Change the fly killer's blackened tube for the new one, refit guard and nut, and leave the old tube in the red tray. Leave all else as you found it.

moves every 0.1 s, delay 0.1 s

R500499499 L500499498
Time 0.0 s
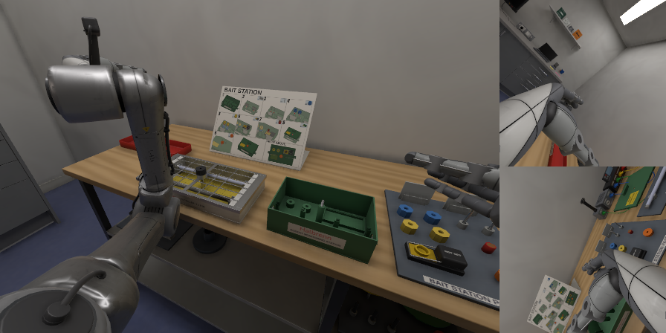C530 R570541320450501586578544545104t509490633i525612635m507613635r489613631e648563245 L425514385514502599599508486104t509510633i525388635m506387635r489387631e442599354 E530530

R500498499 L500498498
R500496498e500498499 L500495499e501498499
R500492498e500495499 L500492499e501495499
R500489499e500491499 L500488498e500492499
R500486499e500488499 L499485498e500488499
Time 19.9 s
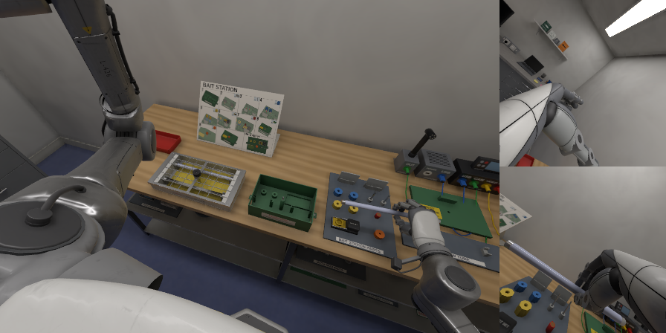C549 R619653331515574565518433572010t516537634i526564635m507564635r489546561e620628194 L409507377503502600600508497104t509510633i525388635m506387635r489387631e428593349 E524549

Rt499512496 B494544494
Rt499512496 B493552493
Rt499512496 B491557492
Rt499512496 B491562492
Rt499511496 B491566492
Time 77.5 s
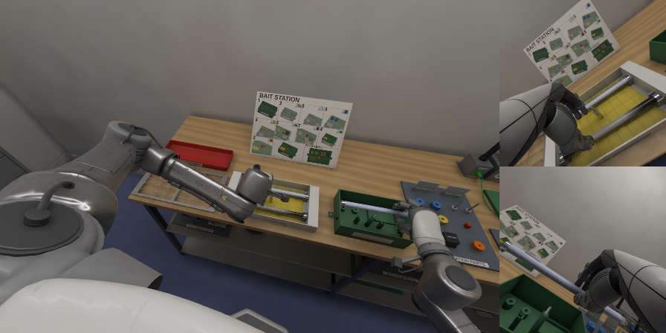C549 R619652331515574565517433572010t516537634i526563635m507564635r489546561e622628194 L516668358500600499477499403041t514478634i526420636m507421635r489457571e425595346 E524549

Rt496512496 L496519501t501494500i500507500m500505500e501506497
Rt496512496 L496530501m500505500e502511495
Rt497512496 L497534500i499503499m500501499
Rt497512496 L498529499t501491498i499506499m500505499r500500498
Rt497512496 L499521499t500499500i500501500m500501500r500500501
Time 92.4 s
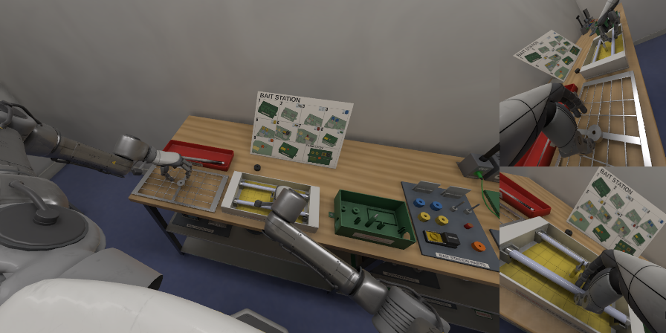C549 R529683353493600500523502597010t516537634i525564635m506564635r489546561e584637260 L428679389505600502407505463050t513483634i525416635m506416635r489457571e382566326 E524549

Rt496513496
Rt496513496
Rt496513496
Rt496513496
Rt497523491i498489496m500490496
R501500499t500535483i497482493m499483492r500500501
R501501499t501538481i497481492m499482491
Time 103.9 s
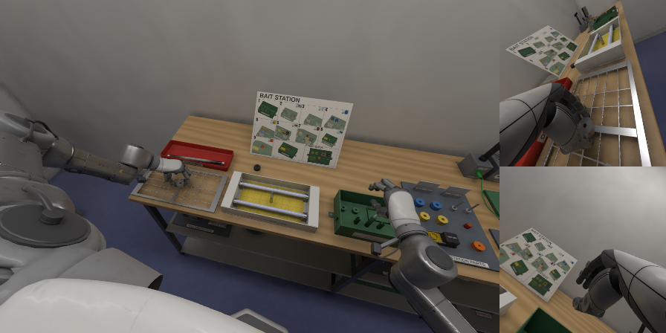C549 R600642341507571570507429571025t515530634i526571636m507571636r489544571e623629205 L427689389505600502407505464026t514476634i526434635m506434635r489456565e384576327 E524549

Lt502475493i498513495m500510495r500499497
Lt501477494i498511496m500509496r500499497
Lt501479495m499508497r500499498
Lt501479495
Lt501479495r500498499
Lt501479495
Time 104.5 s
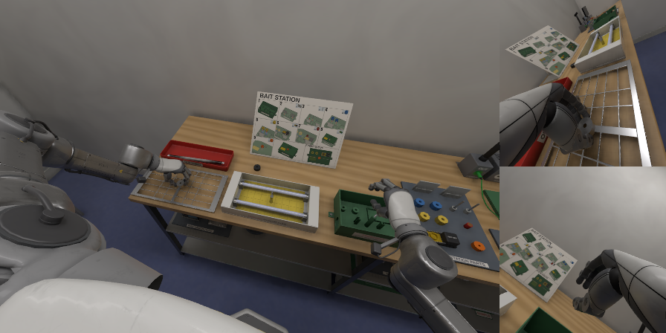C549 R600642341507571570507429571025t515530634i526571636m507571636r489544571e623629205 L427689389505600502407505463026t514476634i526434635m506434635r489455561e384576327 E524549

L501495499t501479495
L501489499t500479495
L501482499t500477494m500509496
L501477498t501475493i498513496m500510495
L500469498t500478494i498512496m500509496
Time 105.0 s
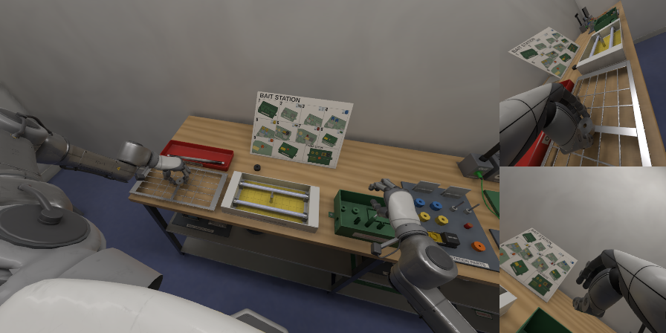C549 R600642340507571570507430571025t515530634i526571636m507571636r489544571e623629205 L427685389505600502407505463026t514476634i526434635m507434635r489453560e383572327 E524549

L501464499t500475493i498513495m500510495
L502461498t501472492i498515495m499511495
L505462498t501471491m499512494
L515465496t501471491
L527471493t501471491i497515494
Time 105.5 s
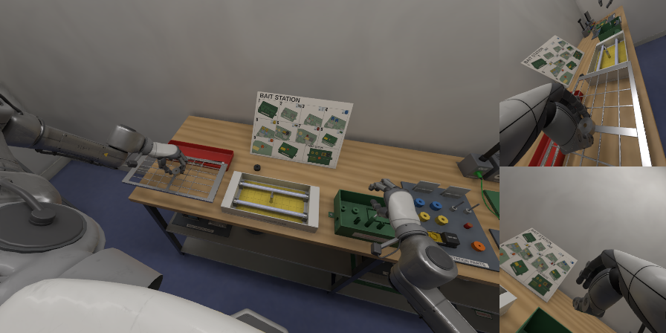C549 R600642341507571570507429571025t515530634i526571636m507571636r489544571e623629205 L429666389504600503407505463025t514475634i526434636m507434635r489453560e379558324 E524549

L541482490t501472491
L550492487t500472491
L554497487t500472491
L555498487t500472491
L554498486t500472491
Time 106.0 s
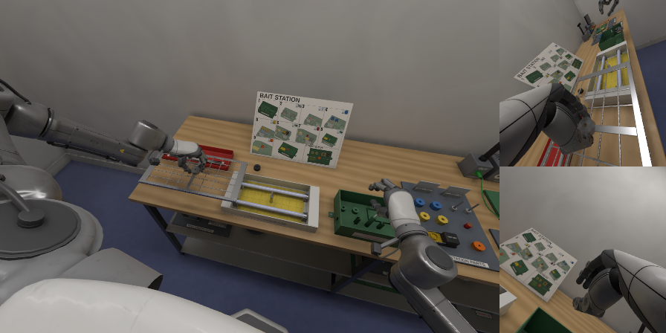C549 R600642341507571570507430571025t515530634i526571636m507571636r489544571e623629205 L453660384504600502407505463025t514475634i526433635m507434635r489453560e382553328 E524549

L554498486t500472491
L555498486t500472492
L554498486t500472492
L554498486t500472492
L554498487t500472491
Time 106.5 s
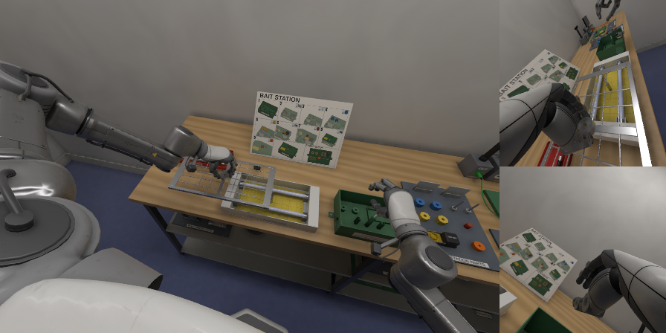C549 R600642341507571570507430571025t515530634i526571636m507571636r489544571e623629205 L482660377505600502407505463025t514475634i526433635m507434635r489453560e393557338 E524549

L555498486t499472491
L554498486t499472492
L554498486t499472492
L552499487t499472492
L547504489t499472491
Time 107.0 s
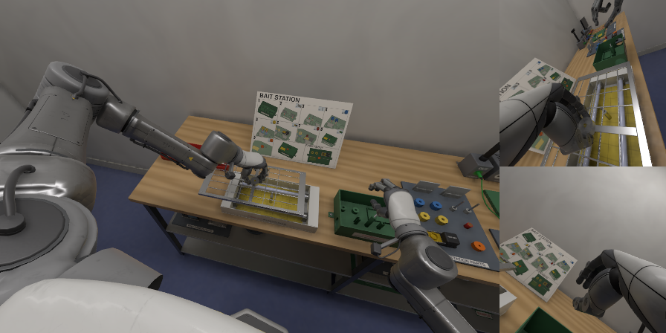C549 R600642340507571570507430571025t515530634i526571636m507571636r489544571e622629205 L511661370505600502407505463025t514475634i526433635m507434635r489453560e410563349 E524549

L537511491t499472491
L523518493t499472492
L510521496t499472492
L502514498500500499500t499472492
Lt498472492
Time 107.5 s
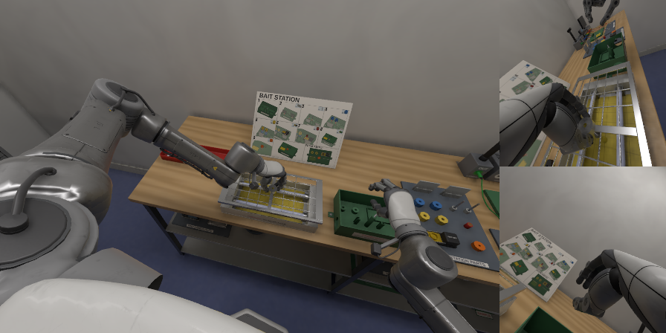C549 R600642340507571570507429571025t515530634i526571636m507571636r489544571e622629204 L525669367504600502407505463025t514475634i526433635m507435635r489453560e424573353 E524549

Lt498472492
Lt498472492
Lt498472492
Lt498472492
Lt498472492
L498499500t498472492
Lt498472492
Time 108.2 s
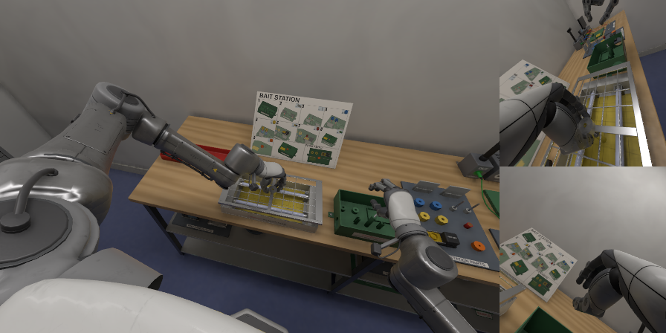C549 R600642340507571570507429571025t515530634i526571636m507571636r489544571e622629205 L525669367505600502407506463025t514476634i526434635m507435635r489453560e424575352 E524549

Lt498472492
Lt497472492
Lt497472492
L499499499499501500500t497472492
L498499500498502498500t497472492
L498500500499502497500t497472492
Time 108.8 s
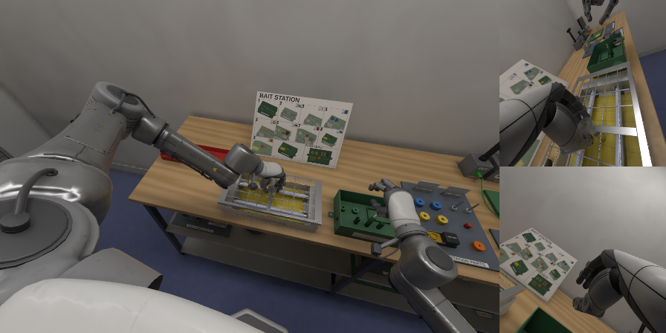C549 R600642340507571570507429571025t515530634i526571636m507571636r489544571e622629205 L525670368505600501407506464025t514476634i526434635m507435635r489453560e424575352 E524549

L499502499t497472492
L500502499t497472492
L500502499t497472492
R500499499 L499503499t497472492
L499504499t496472492m500511495
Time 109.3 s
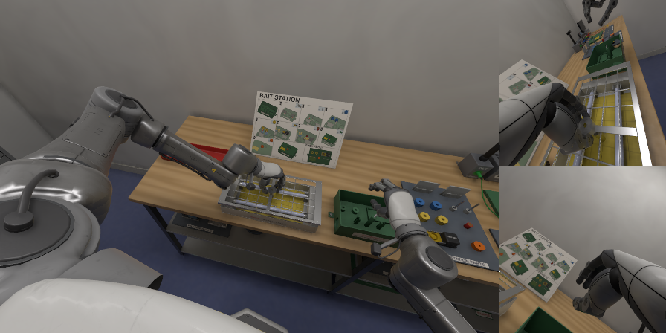C549 R600642340507571570507429571025t515530634i526571636m507571636r489544571e622629205 L525671368508600500407507465025t514476634i526434635m507435635r489453560e423577351 E524549

L500504499t496472492
L499504499t496472492i498516494
L499504499t496472491
L499504499t496472491
L499504499t496472492
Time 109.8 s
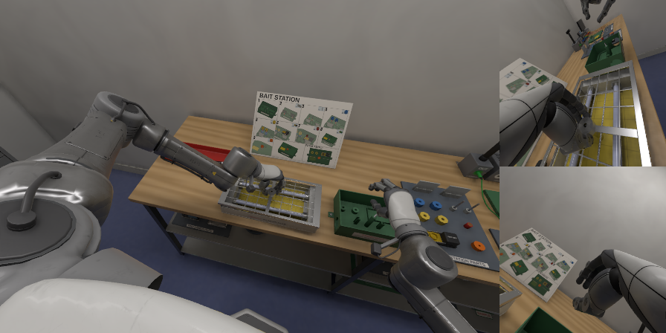C549 R600642340507571570507429571025t515530634i526571636m507571636r489544571e622629205 L525674368508600500407507465025t514476634i527434635m508434635r489453560e423579351 E524549

L499504499t496472492
L499505499t496472492
L499505499t496472492
L499504499t496472491
L499499499t496472491
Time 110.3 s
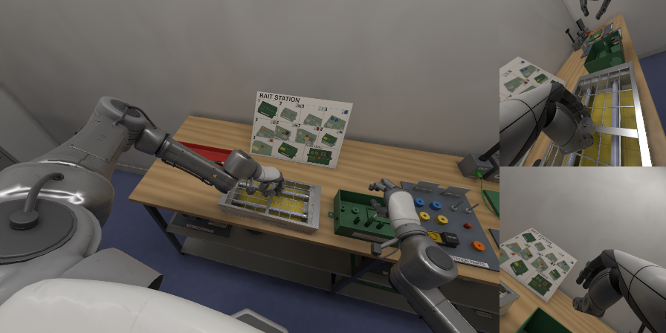C549 R600642341507571570507429571025t515530634i526571636m507571636r489544571e622629205 L525677368508600501407508465025t514476634i527434635m508435634r489453560e423582350 E524549

Lt496471492
Lt496472492
Lt496472492
Lt496472491
Lt496472491
Lt496472491
Lt496472492
L499501499t496472492
Lt496472492
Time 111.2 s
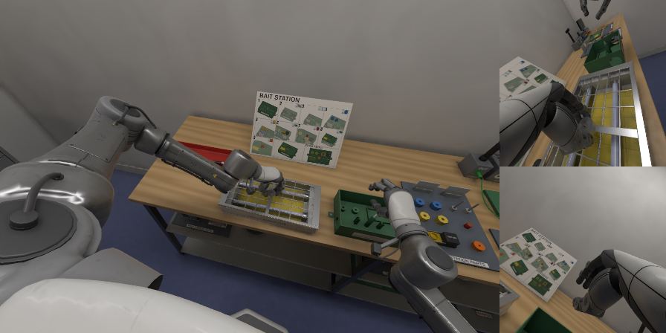C549 R600642340507571570507429571025t515530634i526571636m507571636r489544571e622629205 L525677368508600501407507465025t514476634i527434635m508435634r489453560e423582350 E524549

Lt496472492
Lt496472492
Lt496472492
L499499500t496472492
Lt496472492
L500499499t496472492
L499498498t496472492
L499499498t496472492
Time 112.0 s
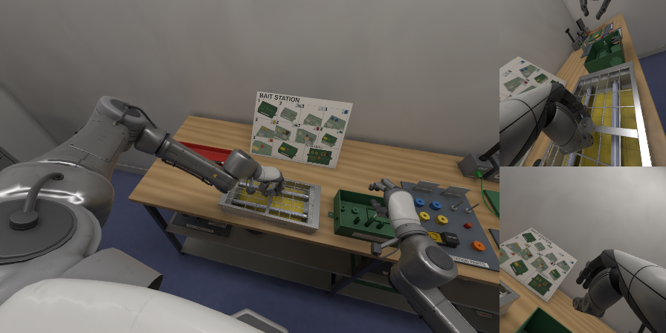C549 R600642341507571570507429571025t515530634i526571636m507571636r489544571e622629205 L525676368508600501407507465025t514476634i527434635m508435634r489453560e423582350 E524549

L499500498t496472492i496516494
L499501498t496472492
Lt497472492
L499501499t496472492
Lt496472492
L498500499t496472492
L497500500t496472492
L498499500t496472492
L498498501t496472492
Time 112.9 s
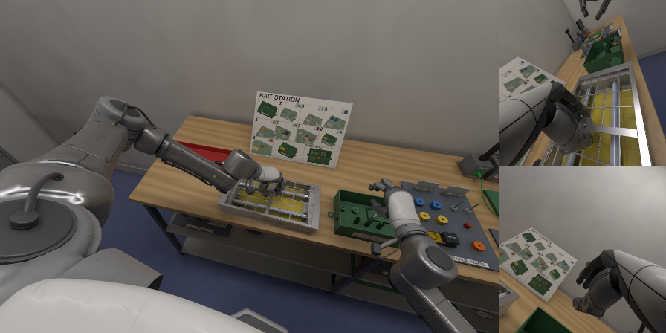C549 R600642341507571570507429571025t515530634i526571636m507571636r489544571e622629205 L524676368508600501406508466025t514475634i526434635m508434635r489453560e423582350 E524549

L499499500t496472492
L499500500t496473492
L500501499t496473492
L500501499t496473492
L500502499t496473492
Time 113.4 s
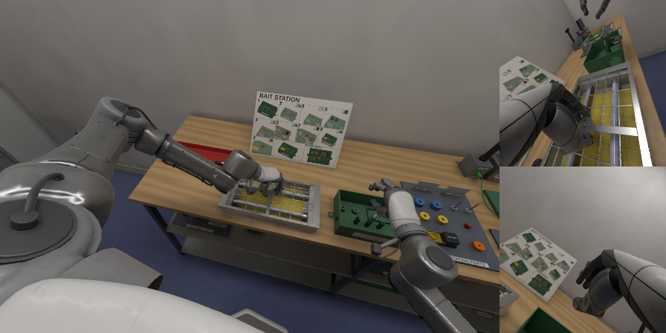C549 R600642340507571570507429571025t515530634i526571636m507571636r489544571e622629205 L525677368508600500407507465025t514475634i526434635m508435635r489453560e423582350 E524549

L499502500499500499500t496473492
L499501500t496473492
L499501500499500499500t496473492
L500501499t496473492
L500500499499500500500t496472492m499510496
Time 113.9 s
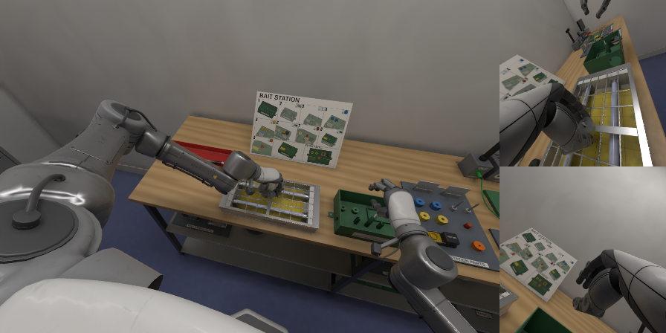C549 R600642341507571570507429571025t515530634i526571636m507571636r489544571e622629205 L525679368509600499407508465025t514475634i526434635m508435634r489453560e423584350 E524549

L500501499498500500500t495472492
L500502499t495473492
Lt495472491
Lt495472492
L500502499500501500500t495472492
Lt495472492
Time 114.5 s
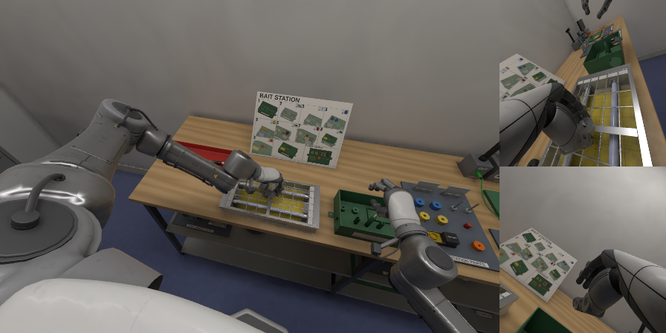C549 R600642341507571570507429571025t515530634i526571636m507571636r489544571e622629205 L525679368509600497407508465025t514476634i525434635m507435634r489453560e424583350 E524549

L499501499t495472492
Lt495472492
L500499499t495472492
Lt495472492
Lt495472492
L499499499t495472492
Lt495472492
Lt496475493i498515494m499508497
Lt497488498i499507498m500504499
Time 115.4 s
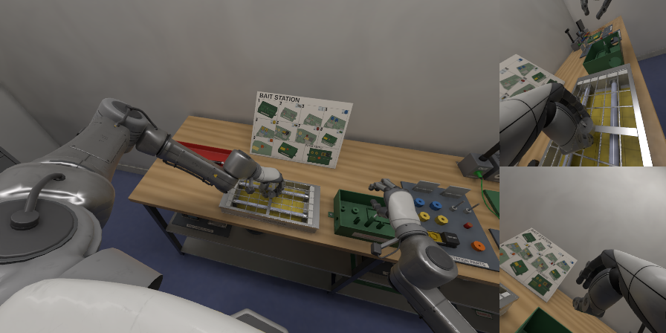C549 R600642340507571570507429571025t515530634i526571636m507571636r489544571e622629205 L525678368509600497406507466027t514477634i526433636m507435635r489453560e424583350 E524549

Lt500501500i499500500m501500500
Li500499500m500499500
Li500499500m500499500
Lt500500499i500499500m500499500
Lt500501500i500498500m500498500
Lt499505500i500493500m500493500r500501502
Lt499507500i500488500m500485500r500502505
Li500488500m499480500r500503507
Lt500502500m499481500r500502507
L500500500t500499500m499484501r500501506
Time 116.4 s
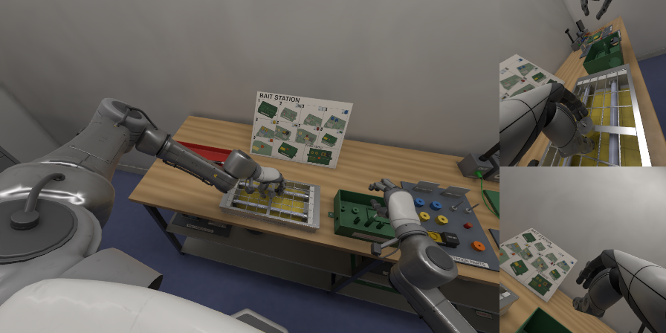C549 R600642341507571570507429571025t515530634i526571636m507571636r489544571e622629205 L525678368509600497406508466046t513484634i526421636m507423633r489455565e424583350 E524549

Lt500498500m499490501
Lt500498500m499496501
Lt500498500m499499501r500500501
L500490499501500502500m500505501
L500476499502500504500m501508501
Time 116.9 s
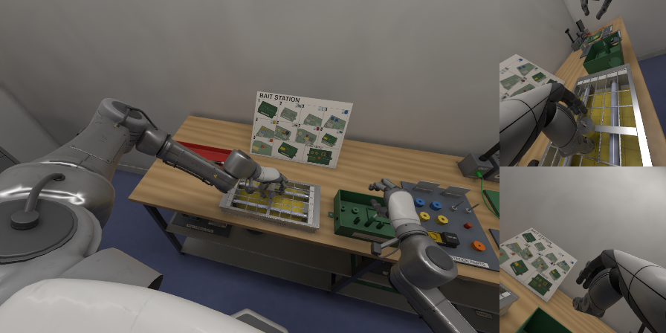C549 R600642341507571570507429571025t515530634i526571636m507571636r489544571e622629205 L525679368509600497406508466053t513482634i526418636m506407635r489456571e424583350 E524549

L500468501502498506500m501508500
L499468504501496506500
L497477511500492504500
L494489519500487502500
L492498524500483501500
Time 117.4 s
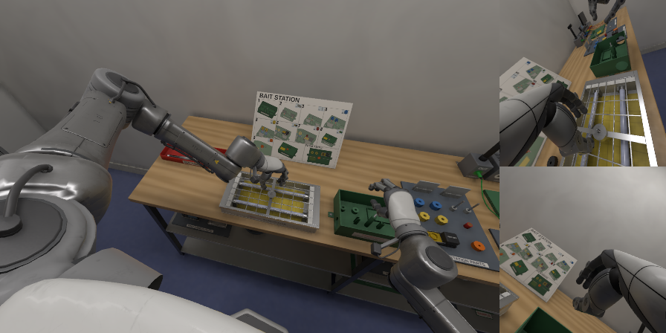C549 R600642341507571570507429570025t515530634i526571636m507571636r489544571e622629205 L524665371501600500409501460048t513481634i526417636m507417635r489456571e426568355 E524549

L490501526500482501500e502504500
L491500527500481500500e502504500
L492500527501481500500
L491501526501481500500
L491500527501481500500
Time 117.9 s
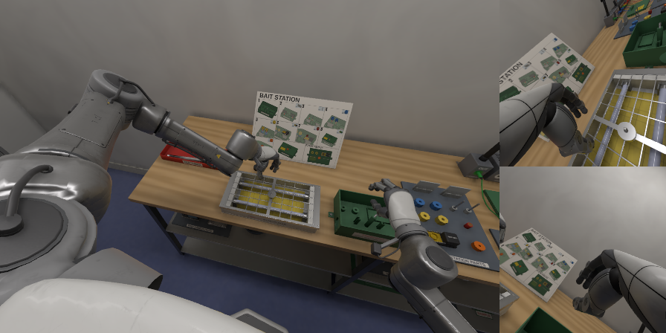C549 R600642340507571570507429571025t515530634i526571636m507571636r489544571e622629205 L520665385500600500427500432048t513481634i526417636m507417635r489456571e426569354 E524549

L490500527501481501500
L491500527500481501500
L491501527500481500500
L492500527501482500500e511503502
L491502526501482501500
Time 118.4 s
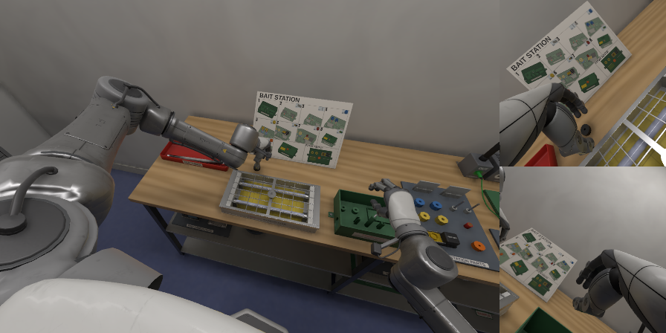C549 R600642340507571570507429571025t515530634i526571636m507571636r489544571e622629205 L515666400500600499456499410048t513481634i526417636m507417635r489456571e428572354 E524549

L491504526501482501500
L493515521501485500500
L495527514501489500500
L497533506e516525496
L499531501501498500500e513522495
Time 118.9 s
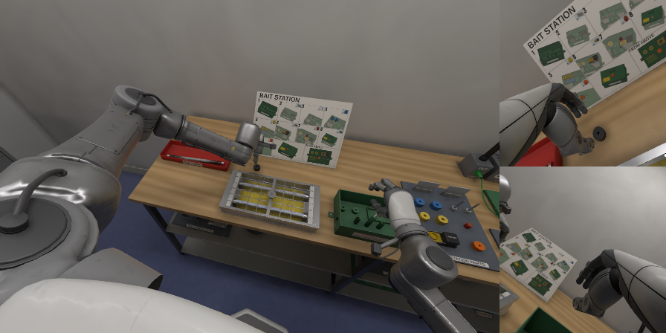C549 R600642340507571570507429571025t515530634i526571636m507571636r489544571e622629205 L511672413500600500484500401048t513481634i526417636m507417635r489456571e435579354 E524549

L499521499
hold
hold
hold
L500506499i500502499
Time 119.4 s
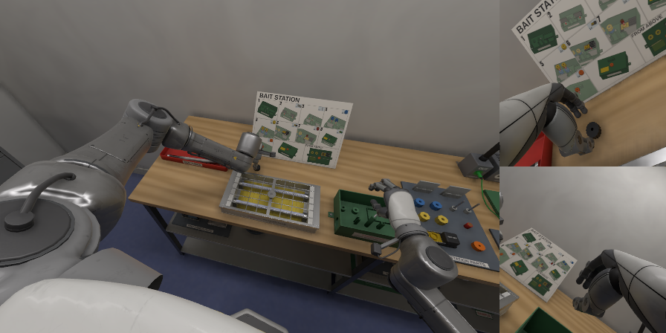C549 R600642340507571570507429571025t515530634i526571636m507571636r489544571e622629204 L510682413500600500485500401048t513481634i526417636m507417635r489456571e438585353 E524549

L500513499t500497500i500505499m500504500
L499516499t501496500i500505500
L499514500t501496500m500504500
L500512499500501500500t501496500i500504500m500504500
L499509499t501497500i500505500m500504500
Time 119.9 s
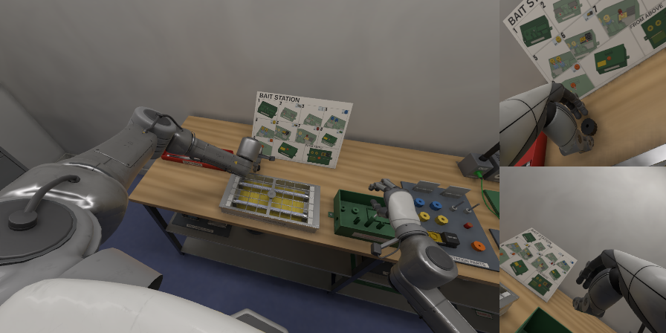C549 R600642340507571570507429571025t515530634i526571636m507571636r489544571e622629204 L510688413500600500485500401040t514478634i526422635m507421635r489456571e440590351 E524549

L499505499500500500500t501497500i500505500m500504500
Lt501497500i500504500m500504500
Lt501497500i500505500m500504500
Lt501497500i500505500m500504500
Lt501497500i500505500m500504500
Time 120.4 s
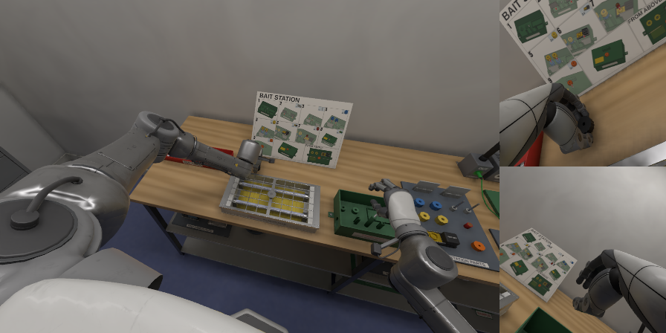C549 R600642340507571570507429571025t515530634i526571636m507571636r489544571e622629205 L511691414500600500485500401030t515474634i526428635m507427635r489456571e441592351 E524549

Lt500501500i500500499m500504500
Li500500499m500504500
L499499499m500504500
L499491499t500496500i500501500m501500500
L499481499t501489498i499504499m500502499r500500498e497486505
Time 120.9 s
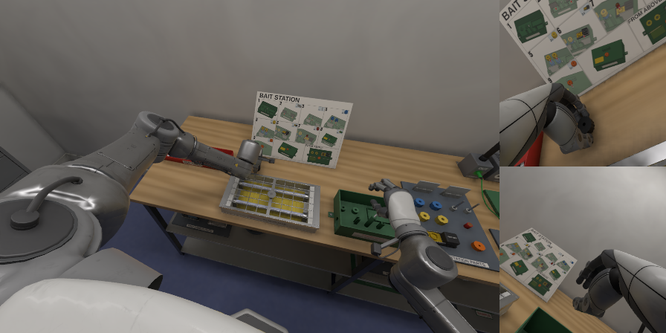C549 R600642340507571570507429571025t515530634i526571636m507571636r489544571e622629205 L510691414500600500485500401028t514475634i526430635m507432635r489456571e441592351 E524549

L500467499t501485497i499506499m500503498r500500497e494476508
L500458498t501490498i499505499r500500497e491471509
L502456492500498500500t501490498i499506499m500505498r500500497e491471508
L504459483500496500500t501488497i499507498m500506497r500500497
L508470470499493500500t501486497i499508498r500500497
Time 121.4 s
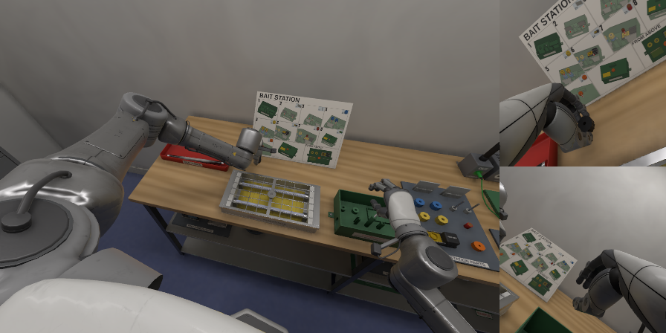C549 R600642340507571570507429571025t515530634i526571636m507571636r489544571e622629204 L511674412500600501486501401025t515472634i526430635m507431635r489456568e435580354 E524549

L512483458499490501500t501485496m499507497r500500497
L514492452499488501500t501485496i499508498r500499497e511504501
L515496448500487501500t501483496i499509498m499508498r500499497e517508501
L515498447500487501500t501484496m500507498r500499497e520512500
L515499448499487500500t501484496i498510497r500499498e521515499
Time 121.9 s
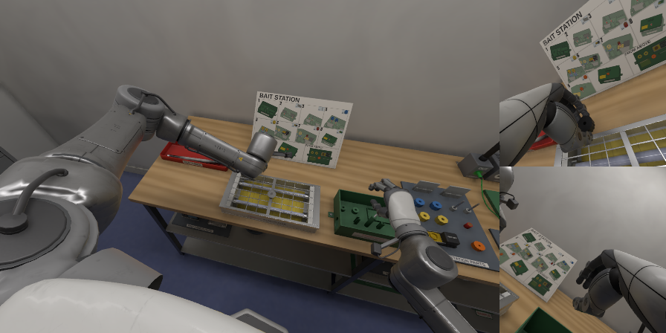C549 R600642340507571570507429571025t515530634i526571636m507571636r489544571e622629205 L517665391500600501504501400023t515471634i526430635m506433634r489456563e437578355 E524549

L514499452499488500500t501484496r500499498e522516498
L512500457499490501500t501484496r500498499e523516497
L508506470499493501500t501484496e518515496
L504511483500496501500t501484495e512513496
L501508493500498500500t501484496
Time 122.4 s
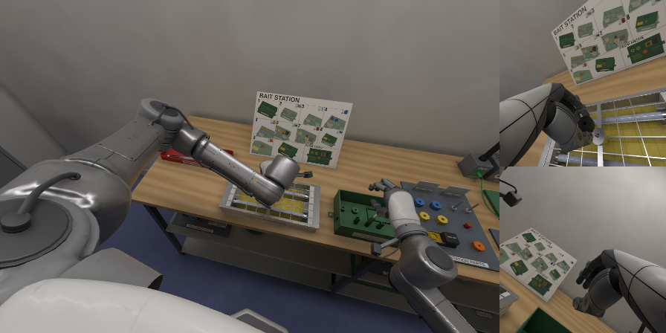C549 R600642341507571570507429570025t515530634i526571636m507571636r489544571e622629205 L523666369500600500524500403023t515471634i526431635m506433635r489453560e446586354 E524549

Lt500484496
Lt500484496
Lt500484496
L499500499t500484496
L498502499t500484496
L497505499t500484496
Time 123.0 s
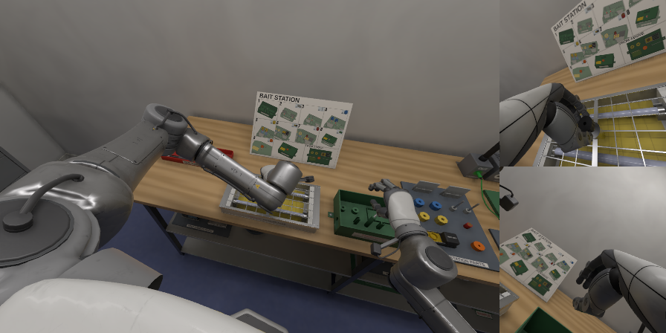C549 R600642340507571570507429571025t515530634i526571636m507571636r489544571e622629205 L524668367500600500525500403023t515471634i526431635m506433635r489453560e447588353 E524549

L497506499t500484496
L498506499t500484496
L499505499t500484496
L499505499t500484496
Lt500484496
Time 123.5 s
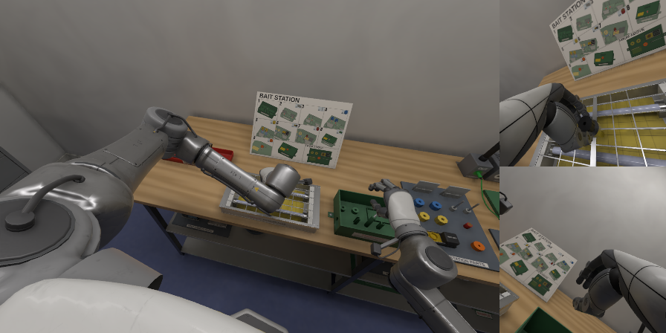C549 R600642340507571570507429571025t515530634i526571636m507571636r489544571e622629205 L523671367500600500525500403023t515471634i526431635m506433635r489453560e447590352 E524549

Lt500484496
Lt500484496m500506498
Lt500484496
L498500499t500484496
L499502499t500484496
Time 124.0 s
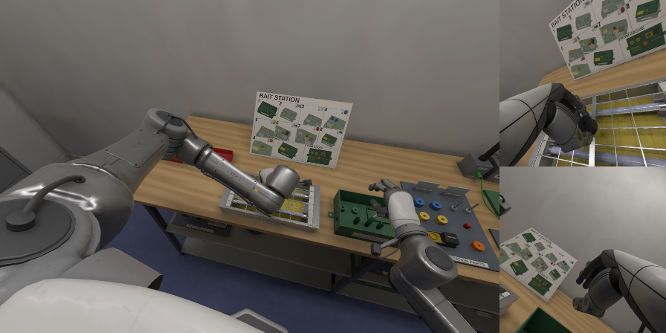C549 R600642340507571570507429571025t515530634i526571636m507571636r489544571e622629205 L523672367500600500525500403023t515471634i526431635m506433635r489453560e447590352 E524549

L499504499t499484496
L501504498t499484496
L502502498500504500500t499484496
L502502498500522500500t499484496e491487505
L502502498499542500500t499484496
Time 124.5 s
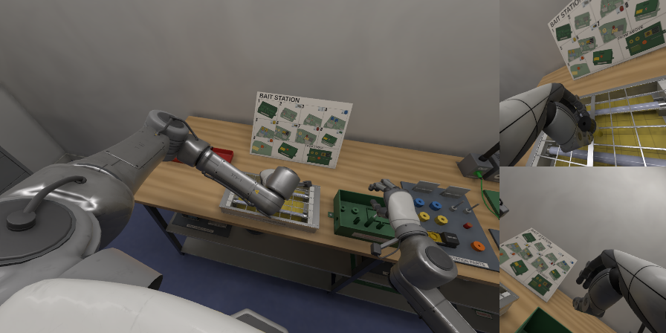C549 R600642341507571570507429571025t515530634i526571636m507571636r489544571e622629205 L524674367500600500523500403023t515471634i526431635m506433635r489453560e447591352 E524549

L501501498499553499500t499484496e468473506
L501501497499555499500t499484496
L501501497499555499500t499484496e474473503
L501501496499555499500t499484496
L500501496499556499500t499483496e494475504
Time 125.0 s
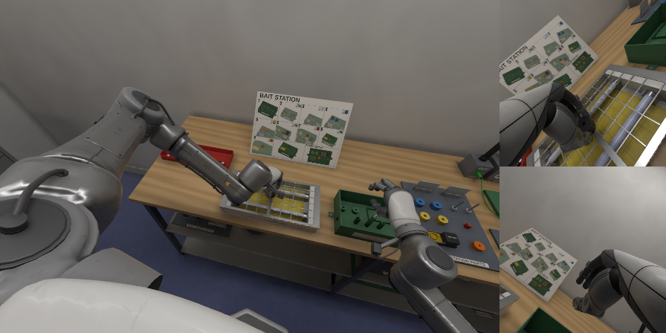C549 R600642341507571570507429571025t515530634i526571636m507571636r489544571e623629205 L525674367499600501439500421023t515472634i525431635m506433635r489453560e434577354 E524549

L500501496499555499500t499484496e507475506
L499501496498555499500t499483496
L499501496498555499500t499484496
L499501496499554500500t499484496
L498501496499554500500t498484496
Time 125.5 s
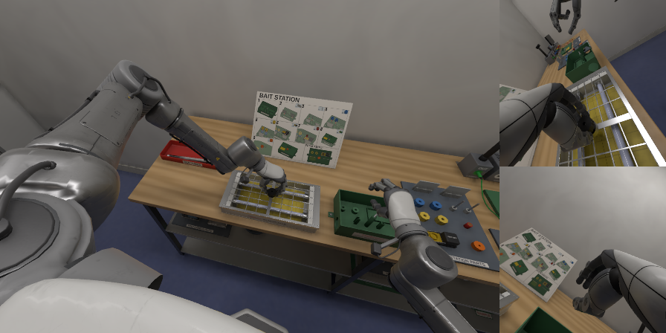C549 R600642340507571570507429571025t515530634i526571636m507571636r489544571e622629205 L525674367500600501401500510023t515471634i525431635m506433635r489453560e438565357 E524549

L498501497499555500500t498484496
L498501497499555500500t498484496e551515498
L497501497500555501500t498484496e550522495
L497501498500555501500t498484496e549524491
L497501498500555501500t498484496
